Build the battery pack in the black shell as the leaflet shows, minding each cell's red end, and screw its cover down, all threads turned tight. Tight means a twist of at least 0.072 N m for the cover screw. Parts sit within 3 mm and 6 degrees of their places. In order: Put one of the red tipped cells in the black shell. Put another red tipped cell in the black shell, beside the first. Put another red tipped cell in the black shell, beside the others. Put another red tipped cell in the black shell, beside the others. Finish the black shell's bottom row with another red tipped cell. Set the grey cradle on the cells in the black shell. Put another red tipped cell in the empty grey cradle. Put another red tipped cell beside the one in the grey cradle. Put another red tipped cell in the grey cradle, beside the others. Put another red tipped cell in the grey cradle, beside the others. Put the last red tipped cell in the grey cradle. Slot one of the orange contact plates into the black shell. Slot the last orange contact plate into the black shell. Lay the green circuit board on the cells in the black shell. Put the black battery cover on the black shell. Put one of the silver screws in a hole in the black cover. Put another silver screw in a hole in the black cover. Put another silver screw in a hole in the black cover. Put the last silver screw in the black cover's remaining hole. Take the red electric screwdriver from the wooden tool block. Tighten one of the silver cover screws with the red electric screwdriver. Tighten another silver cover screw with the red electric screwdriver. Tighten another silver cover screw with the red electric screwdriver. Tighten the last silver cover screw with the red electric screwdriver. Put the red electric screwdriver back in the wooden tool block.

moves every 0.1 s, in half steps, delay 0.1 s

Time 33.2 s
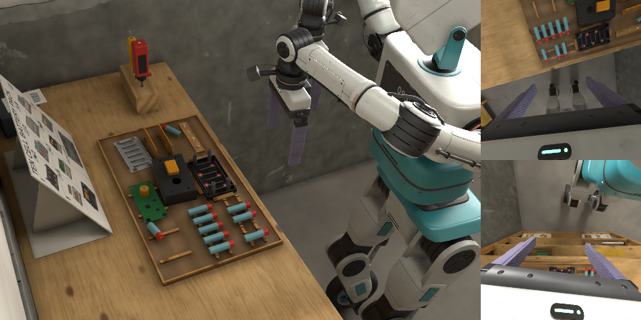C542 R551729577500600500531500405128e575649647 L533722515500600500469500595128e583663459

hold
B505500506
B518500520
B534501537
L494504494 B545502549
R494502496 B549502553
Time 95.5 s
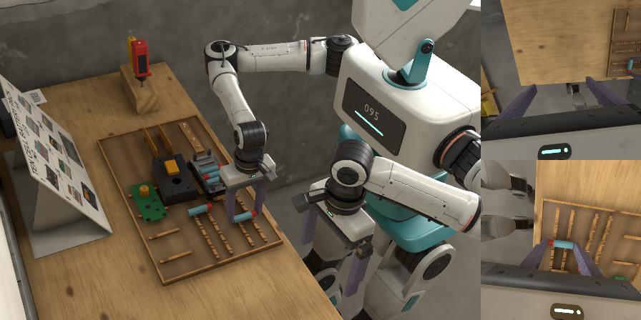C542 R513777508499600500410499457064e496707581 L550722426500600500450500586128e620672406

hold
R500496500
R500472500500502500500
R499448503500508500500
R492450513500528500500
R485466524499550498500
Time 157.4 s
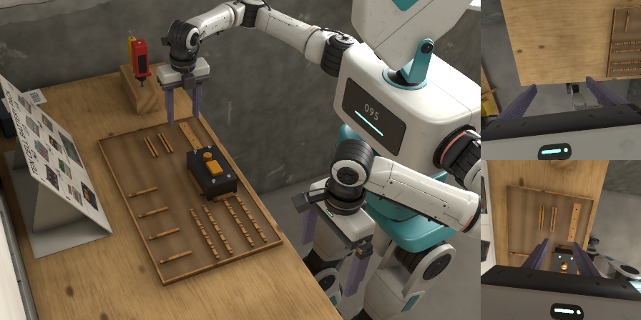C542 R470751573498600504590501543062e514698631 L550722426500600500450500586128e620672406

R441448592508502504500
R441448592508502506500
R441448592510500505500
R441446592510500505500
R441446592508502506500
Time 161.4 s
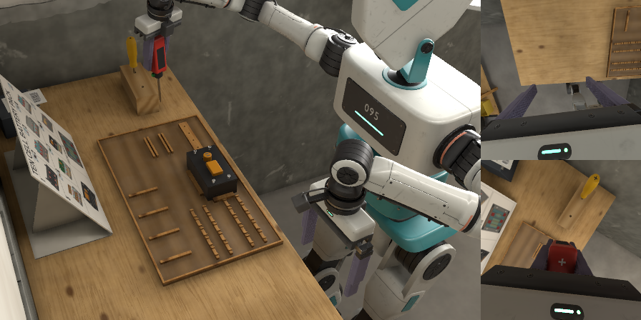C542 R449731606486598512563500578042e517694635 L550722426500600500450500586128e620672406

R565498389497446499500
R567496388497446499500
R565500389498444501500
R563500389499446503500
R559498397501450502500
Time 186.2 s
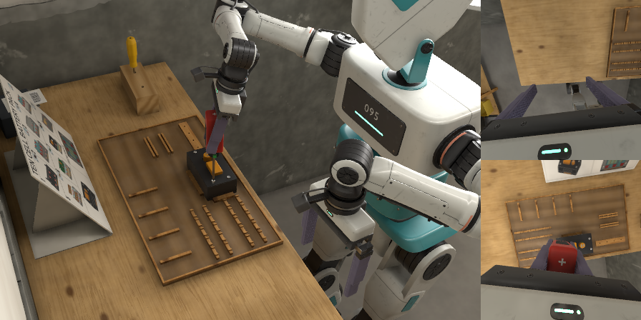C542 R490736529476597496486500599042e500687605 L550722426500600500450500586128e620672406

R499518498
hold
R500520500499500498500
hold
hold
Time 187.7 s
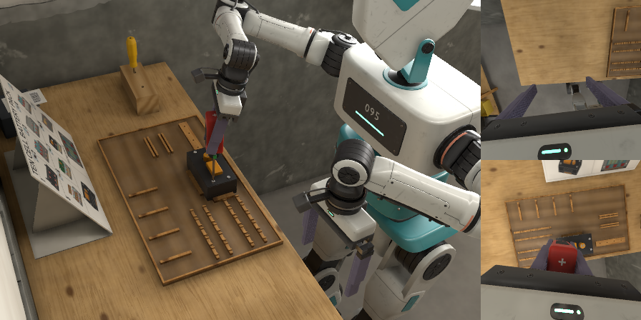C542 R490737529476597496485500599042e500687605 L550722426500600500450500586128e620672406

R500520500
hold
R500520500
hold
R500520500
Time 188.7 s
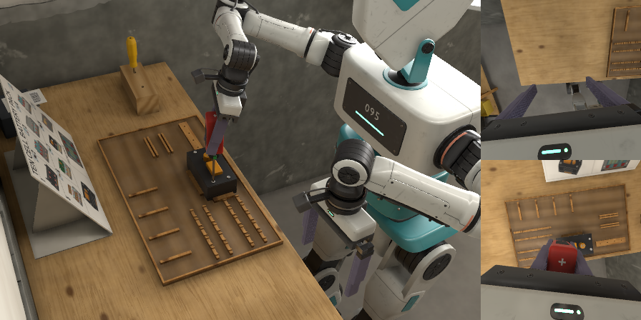C542 R490737529476597496485500599042e500688605 L550722426500600500450500586128e620672406

hold
hold
R500518500
hold
R500516500
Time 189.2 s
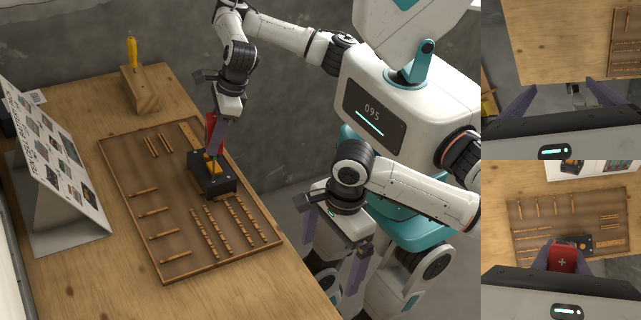C542 R490738529476597496483500598042e500688605 L550722426500600500450500586128e620672406

R500512500499502498500
R500508500499500498500
R500502500499496498500e503496508
R502498499499490498500e503494509
R501496497499486498500
R501494497499486498500
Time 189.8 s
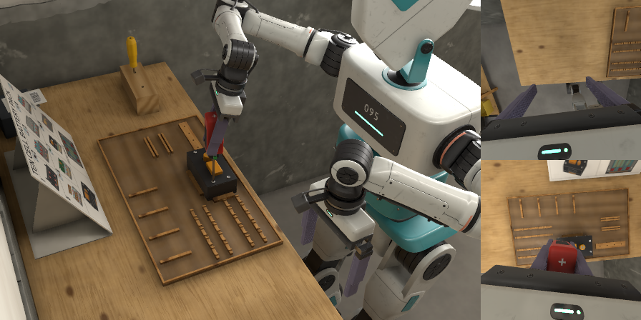C542 R490738529477597494478500597042e500687606 L550722426500600500450500586128e620672406

R502492499
R502490499
R500488500
R500488500500498500500
R500492500
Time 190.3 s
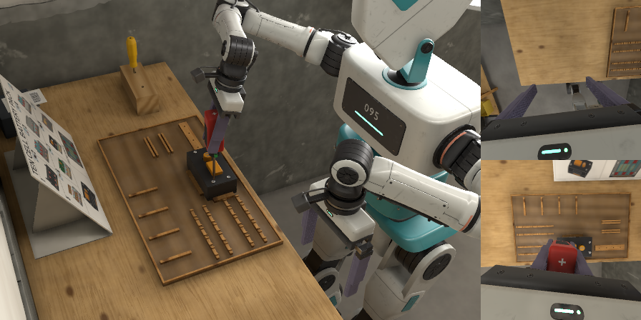C542 R490736528478597493473501596042e501687606 L550722426500600500450500586128e620672406

hold
hold
R499478515500502500500
R496462537500504500500
R490470575500508500500
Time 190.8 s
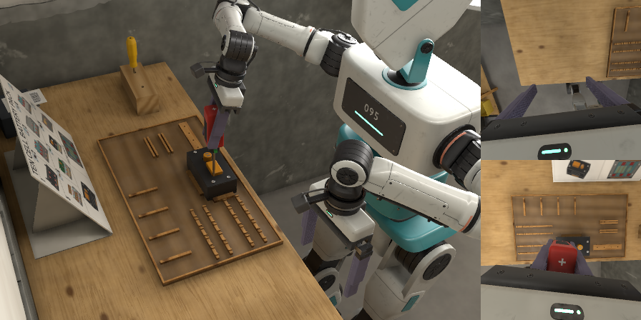C542 R490732531478597493473501596042e501686607 L550722426500600500450500586128e620672406

R487488608500512500500
R487496621500514500500
R488502612502514499500
R493518577502510499500
R497532539
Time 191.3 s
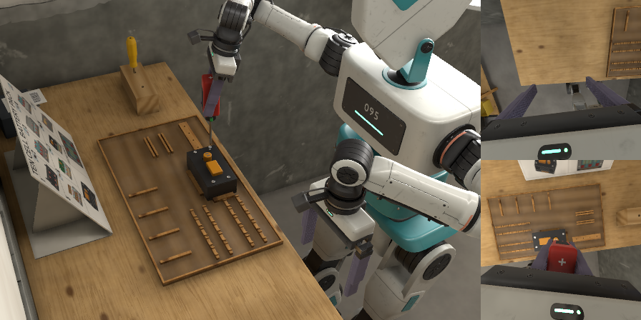C542 R486730559477597495484501599042e513691630 L550722426500600500450500586128e620672406

R499522515503502501500
R501506504
hold
hold
R500504500
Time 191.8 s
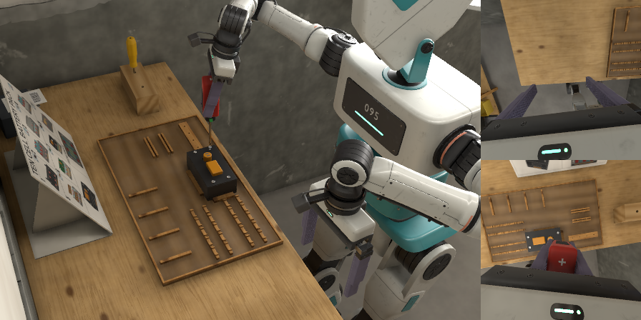C542 R486734562476597496486500599042e517694634 L550722426500600500450500586128e620672406

R500508500
R502508499
R502508499
R500512500500498500500
R502516499
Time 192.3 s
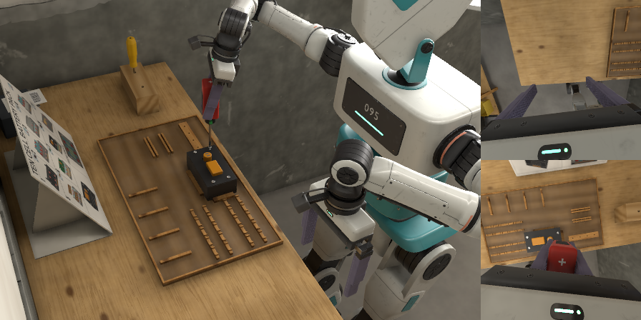C542 R486736562476597496486500599042e517694635 L550722426500600500450500586128e620672406

R500518500
hold
hold
R500520500
hold
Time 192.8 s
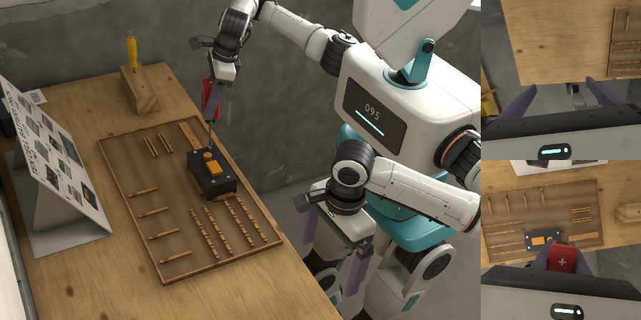C542 R486737562476597496485500599042e517694635 L550722426500600500450500586128e620672406

hold
hold
R500520500
hold
hold
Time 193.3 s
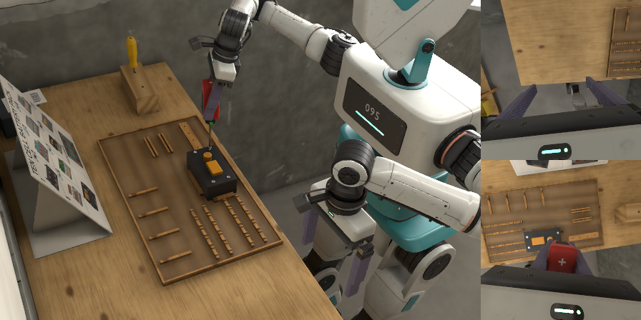C542 R486737562476597496485500599042e517694635 L550722426500600500450500586128e620672406

R500520500
hold
R500520500
hold
R500520500
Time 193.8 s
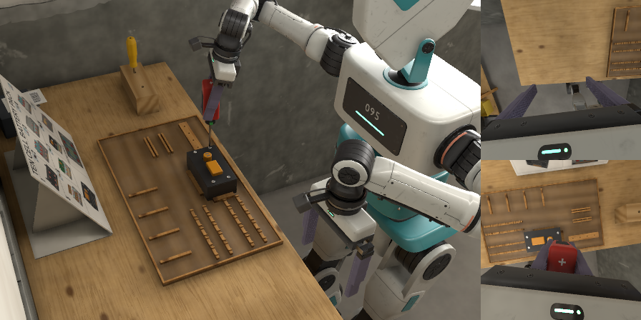C542 R486737562476597496485500599042e517694635 L550722426500600500450500586128e620672406

hold
R500520500
hold
R500520500
hold
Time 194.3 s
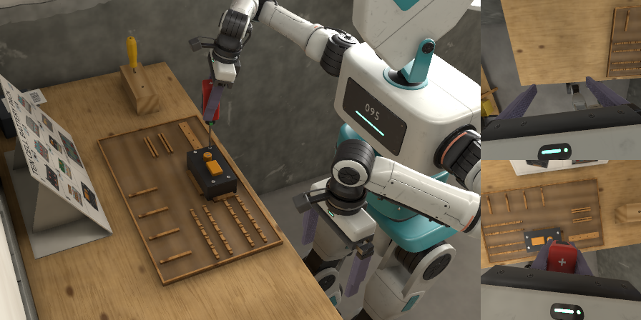C542 R486737562476597496485500599042e517695635 L550722426500600500450500586128e620672406

R500520500
hold
R500520500
hold
hold
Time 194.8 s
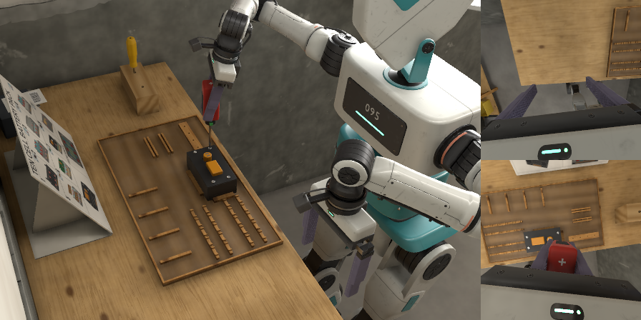C542 R486738562476597496485500599042e517695635 L550722426500600500450500586128e620672406

hold
hold
hold
hold
hold
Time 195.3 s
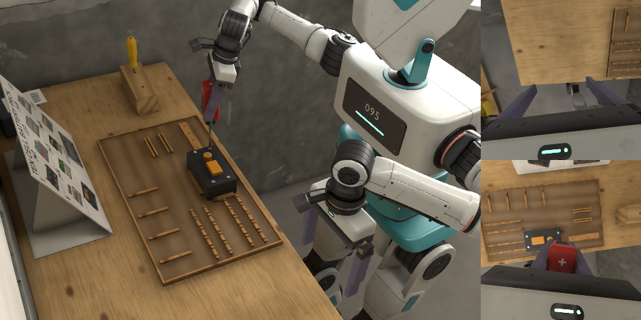C542 R486738562476597496483500598042e517695635 L550722426500600500450500586128e620672406

R500512500497504499500
R500508500497500499500
R500502500497496499500
R499498498497490499500
R501496497499486498500
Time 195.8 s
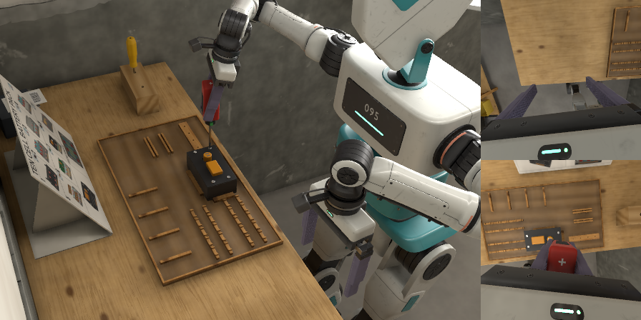C542 R486738562476597495480500598042e518695636 L550722426500600500450500586128e620672406

R501494497500486500500
R501492497
R502490499
R500488500
R500488500
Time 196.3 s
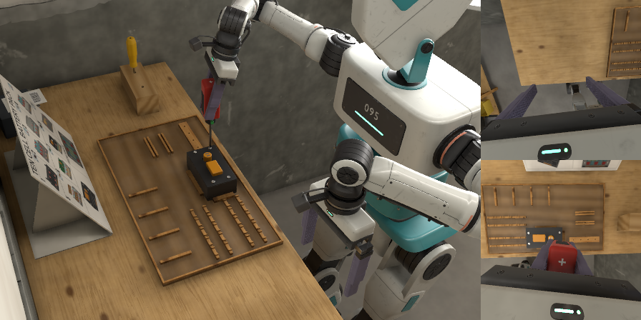C542 R487736562477597493473501596042e518695636 L550722426500600500450500586128e620672406

R500492500
hold
hold
R498480505499502498500
R490466514499506498500
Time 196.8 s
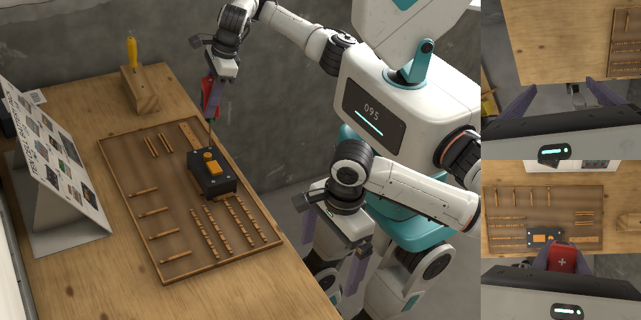C542 R486735562477597493473501596042e518695636 L550722426500600500450500586128e620672406

R473476537499520498500
R453492561501534496500
R437498581500546494500
R431498594501554496500
R428498599501558497500
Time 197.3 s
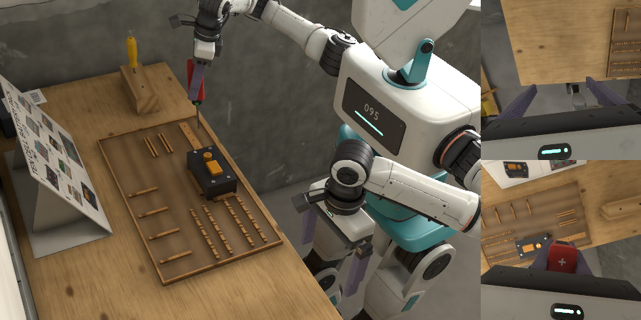C542 R475730578481598498502502600042e520695638 L550722426500600500450500586128e620672406

R427498600501558497500
R424498598504556499500e501494497
R424498598504556501500
R426496598503558503500
R426498598506558504500
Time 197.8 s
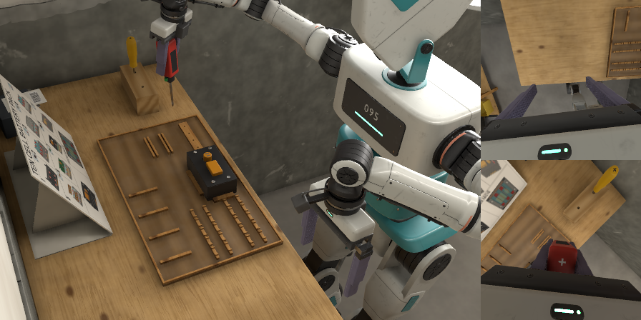C542 R454730605486599509554500584042e521695639 L550722426500600500450500586128e620672406

R424498598506556506500
R427498593506554506500
R436496579506548506500
R450498562506536506500
R469506538505522507500
